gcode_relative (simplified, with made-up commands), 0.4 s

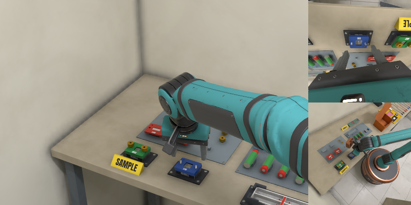R 584 44 64, 28 -16 -95, 49 87 0, 67. Camera -350 348 806, 83 -20 -51, -25 -97 -4

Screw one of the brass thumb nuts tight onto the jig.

G91 G1 X21.5 Y-25.6 Z3.1 A1.3 B4.0 C32.2 S66.7
